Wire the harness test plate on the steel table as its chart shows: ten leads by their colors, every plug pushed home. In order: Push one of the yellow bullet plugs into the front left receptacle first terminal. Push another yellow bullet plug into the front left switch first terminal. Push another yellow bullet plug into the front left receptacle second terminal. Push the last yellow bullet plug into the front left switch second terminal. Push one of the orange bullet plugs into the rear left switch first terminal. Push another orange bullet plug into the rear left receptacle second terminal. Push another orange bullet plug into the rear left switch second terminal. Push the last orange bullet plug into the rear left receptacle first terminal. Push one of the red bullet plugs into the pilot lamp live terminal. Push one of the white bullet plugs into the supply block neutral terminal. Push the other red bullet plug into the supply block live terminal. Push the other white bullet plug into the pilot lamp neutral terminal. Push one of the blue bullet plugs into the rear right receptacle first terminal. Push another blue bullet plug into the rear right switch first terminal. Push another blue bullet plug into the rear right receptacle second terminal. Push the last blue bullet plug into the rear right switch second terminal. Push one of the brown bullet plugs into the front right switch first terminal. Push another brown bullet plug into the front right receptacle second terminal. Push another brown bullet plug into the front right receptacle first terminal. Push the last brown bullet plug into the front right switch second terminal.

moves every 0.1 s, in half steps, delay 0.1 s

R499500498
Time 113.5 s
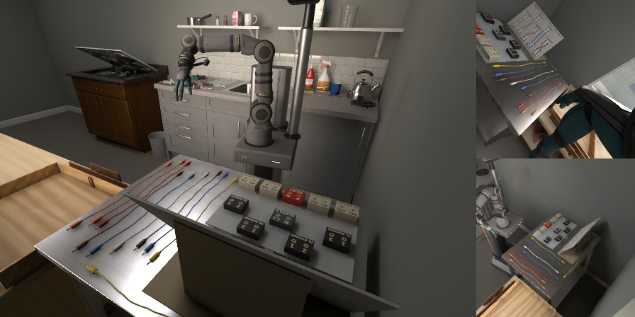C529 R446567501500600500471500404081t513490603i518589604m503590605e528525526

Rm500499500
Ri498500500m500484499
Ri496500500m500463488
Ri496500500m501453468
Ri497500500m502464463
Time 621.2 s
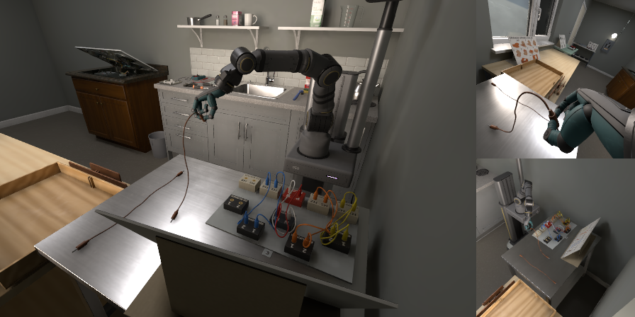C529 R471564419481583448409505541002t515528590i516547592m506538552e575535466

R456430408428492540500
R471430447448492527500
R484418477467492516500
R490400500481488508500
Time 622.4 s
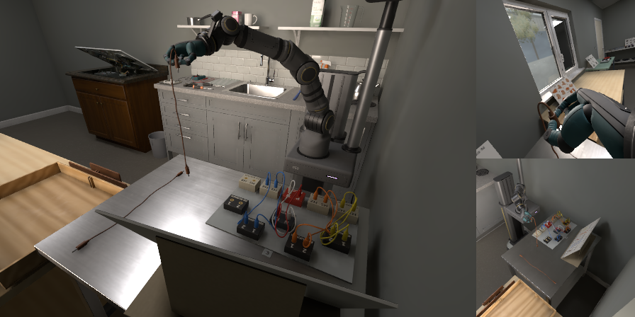C529 R460525420492547412400500509001t514528590i515547592m506538552e558536480

R484508598500472500500
R485524595500476500500t502512494i503488492
R487554588500482500500t502510495i503490493
R491582576500488500500t501506497i501494496
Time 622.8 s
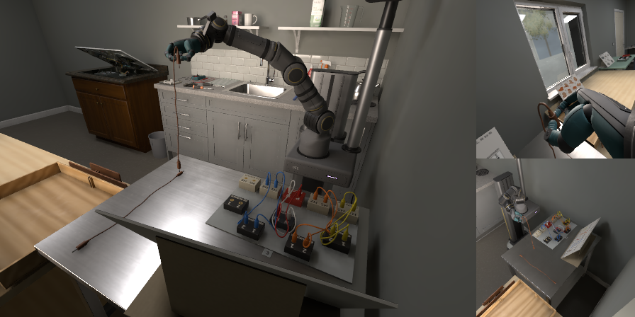C529 R458526436506547412400500494001t514528590i515547592m506538552e552538487

R495606558t501505498
R498618538500496500500t501507497i502493496e524484505
R510612517t501509496i502491495
R528592497502496499500t501510495i502490494
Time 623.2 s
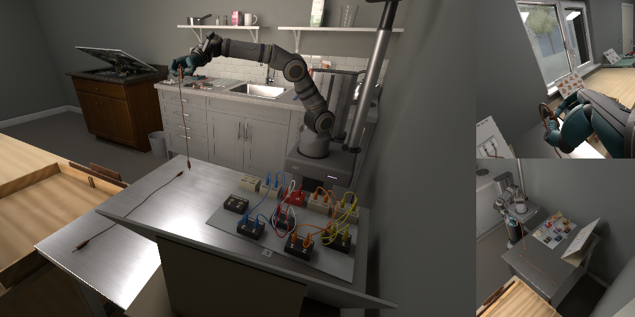C529 R457545445509547412401500489002t514528590i516547592m506538552e556535489

R559564472502492499500t502512494i502488492
R595540451502488499500t502513493
R629530429500484500500t502514493i502487491
R660534414500478500500
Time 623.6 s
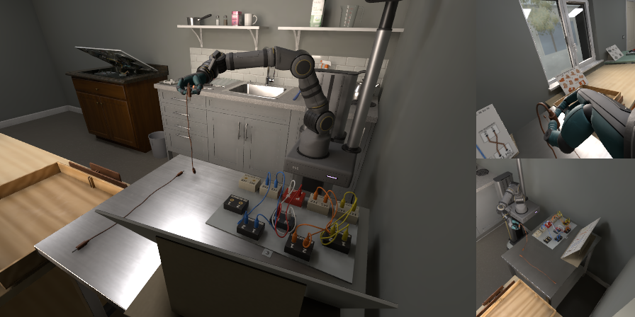C529 R466553441513547412401500485002t514528590i515547591m506538552e567530490

R669548410502474499500
R666562415502468499500
R649576432502466499500
R632588454502464499500
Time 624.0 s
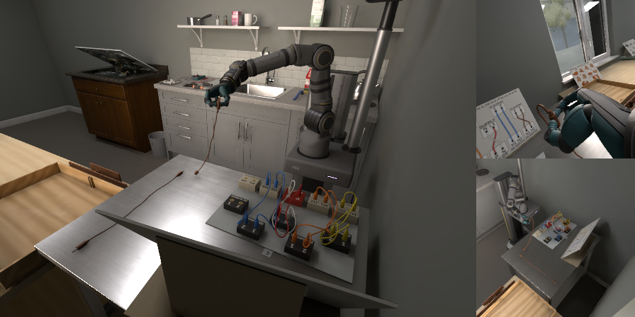C529 R493561428524547415404500472001t514529590i516547591m506538552e582526495

R616602476502466499500
R601618494502468499500
R578638503502472499500
R555656505500476500500
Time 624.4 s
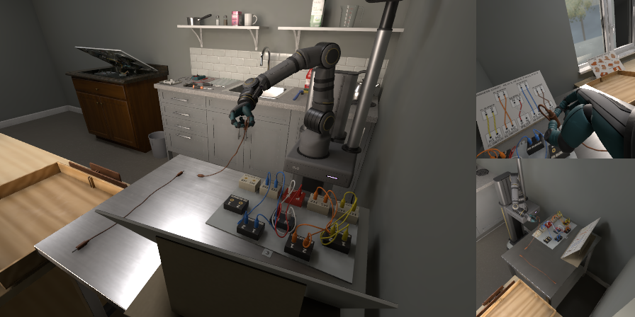C529 R513577424539547421411500455002t514529590i516547592m506538552e584525496

R531664505500482500500
R514658502500488500500
R504636502502492499500
R501610502
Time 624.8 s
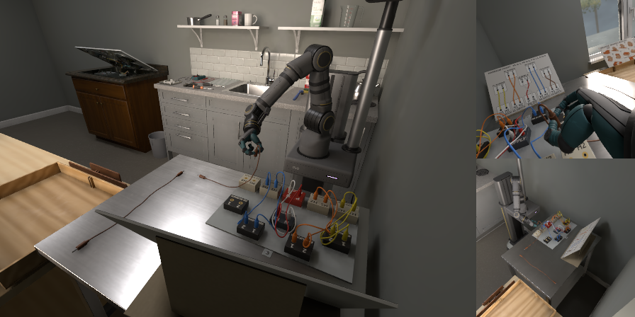C529 R518602425547547425415500447001t514529590i516547592m506538552e570529487

R500578500
R500548500
R499524498
Rt503509496i502490493
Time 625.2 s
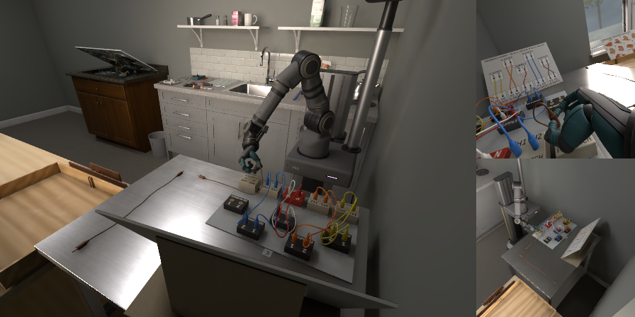C529 R519615425548547426416500445001t514529590i516547592m506538552e563533483

Rt503505498i501494496
Rt502505498
hold
hold
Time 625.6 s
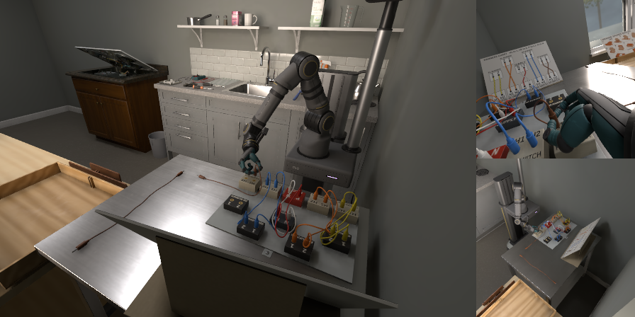C529 R518616425548547426416501445002t516528590i516547591m506538552e562533483

hold
hold
hold
hold
R496508498
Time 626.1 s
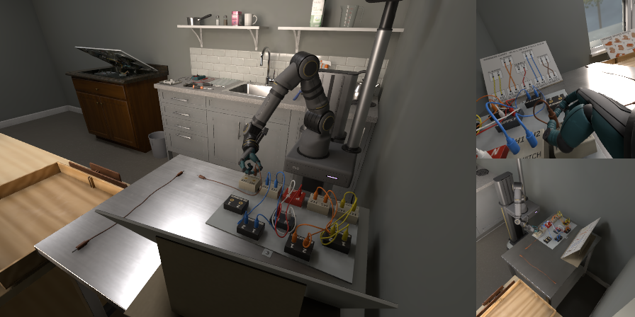C529 R518616425548547426416501445002t516528590i516547591m506538552e562533483

R493516497497500500500
R493520497
R494518499
R498512501
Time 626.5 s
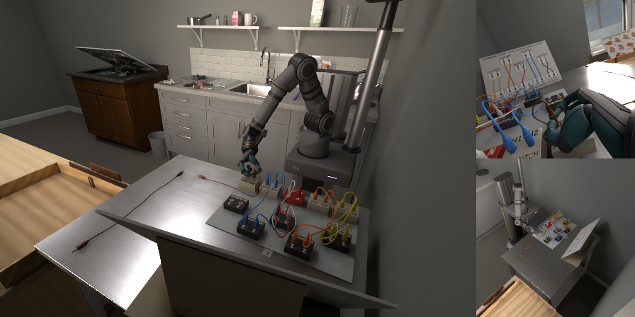C529 R518619424549546426416500445002t516528590i516547591m506538552e560535482

R501508502
hold
R501504502
hold
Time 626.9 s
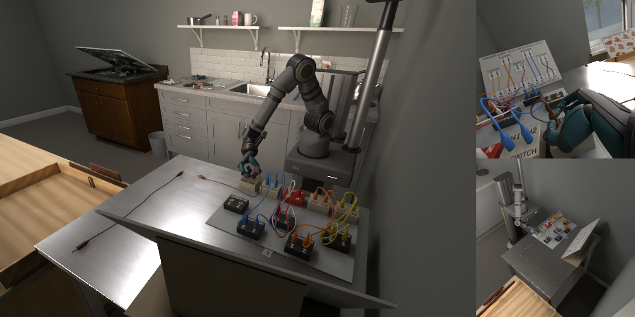C529 R518619425548546426416500445002t516528590i516548591m506538552e559535481

Rt500507497i501492495
Rt500509496i501491494
Rt501510496i502490494
Rt501512495i502488493
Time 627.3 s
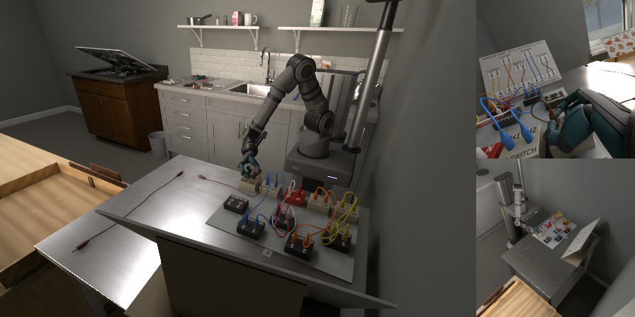C529 R518619425548546426416500445002t515528590i515548591m506538552e559535481

Rt501513494i503487492
Rt501514493i503486491
hold
Rt502517491i504483488
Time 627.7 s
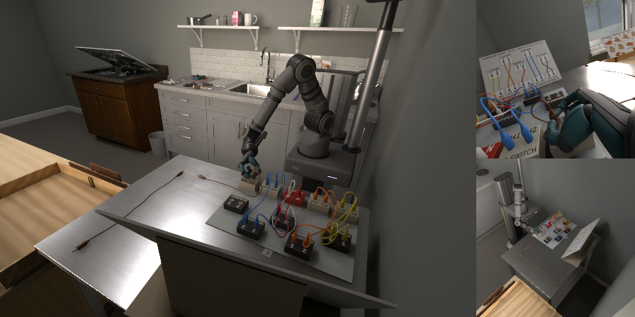C529 R518619425548546426416500445002t515528590i516548591m506538552e559535481

R502506499t502517490i504483487
R502508499503500500500t502519490i504482487
R502508499508500504500
R500506500513500508500
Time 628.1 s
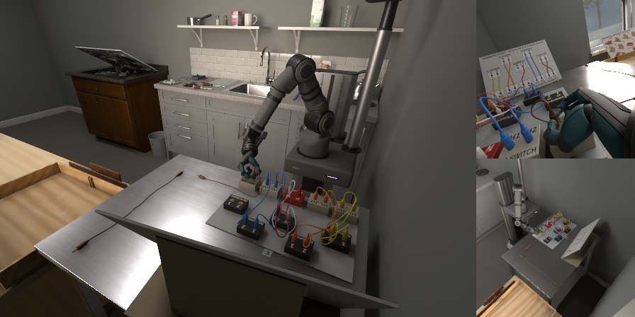C529 R518620425548548426416500445001t515529590i515548592m506538552e559535481

R500502500517500510500
R500502503515502511500
R500504503509502509500
R500508503501500509500
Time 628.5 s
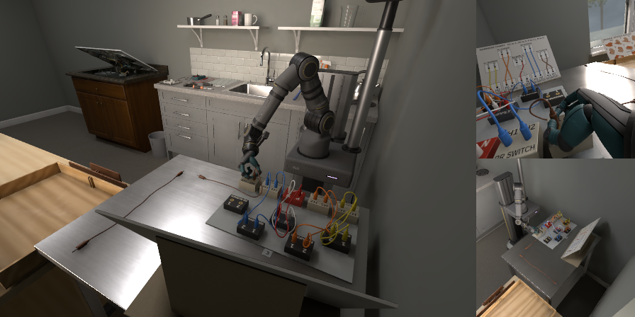C529 R518620425544555430416499446001t516529590i516548592m506538552e562534482

R500508503497500507500
R498510501496500508500
R498510501496500508500
R498512501496500508500
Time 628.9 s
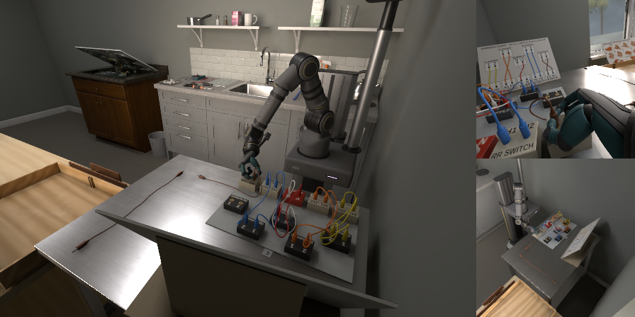C529 R518621425542556429416494446001t517530590i516548592m506538552e561534481

R500512500496500508500
R501512502496500508500
R501514502497500507500
R501514502497500507500
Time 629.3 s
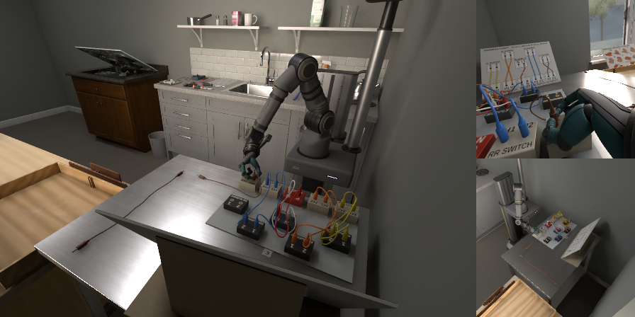C529 R518622425540556427417488446000t518530590i516548591m506538552e560535481

R500514500496500505500
R500512500495500506500
R500510500495500506500t498517490i504481486
R500512500496500508500
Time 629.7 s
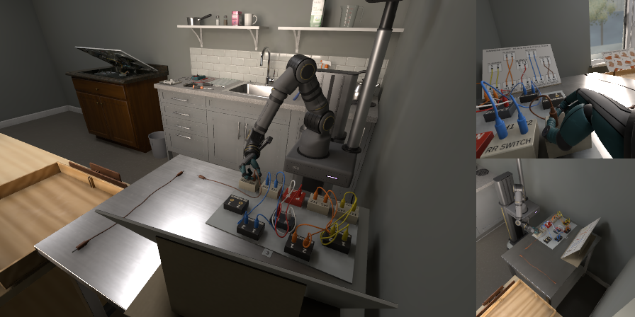C529 R518623425537555425417483446000t518530590i516548591m506538552e559536480

R500514500497500507500
R500516500496500505500
Rt499517489i504482488
R502516499
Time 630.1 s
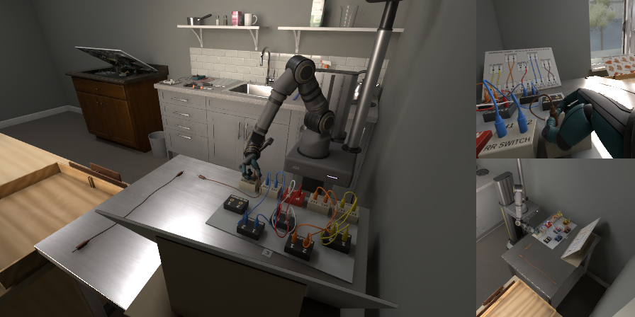C529 R518623425536554424418480447000t519530590i516548591m506538552e558537480

hold
hold
R500514500
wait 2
R500506500t498512493i503485491
R499500498t499504498i501494498
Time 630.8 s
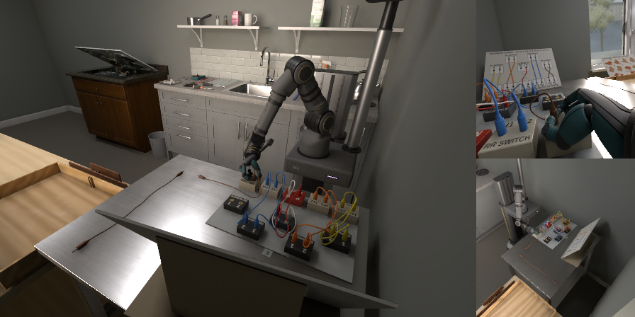C529 R518623425536554424418479447000t521531589i516548591m506538552e557537480

Rt500499500i499500500
Rt500499500i500501500
Rt500498500i500502500
Ri500502499
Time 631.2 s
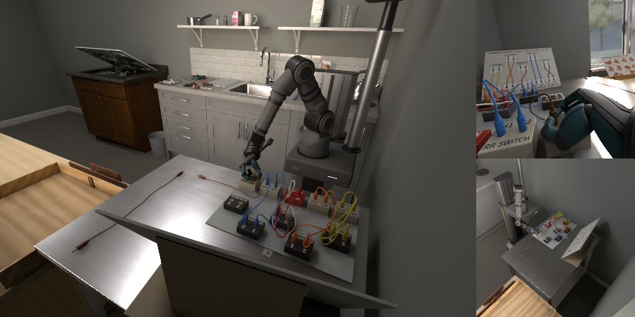C529 R518623425536555424418480447003t521528589i515550592m506538552e558537480

Rt498494500i499507499m500500502
Rt496493501m500499505
Rt495495501i499504500
Rt496499501m500500505
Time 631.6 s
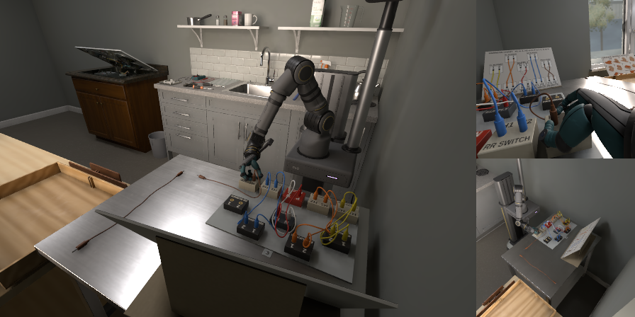C529 R518623425536554424418480447012t518522590i514556591m506537556e558537480

R500500500t496500501m500500505
Rt496500501m500500505
R490496507t495500500
R472486520
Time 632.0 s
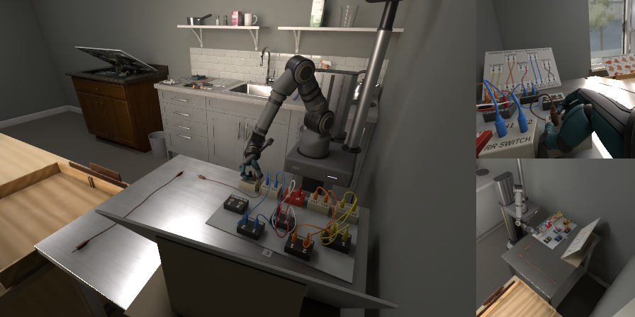C529 R518623425536554424418480447011t516523591i514556591m506537562e558536480

R459472529t495500500
R458458530
R469456522t501499500
R484468512
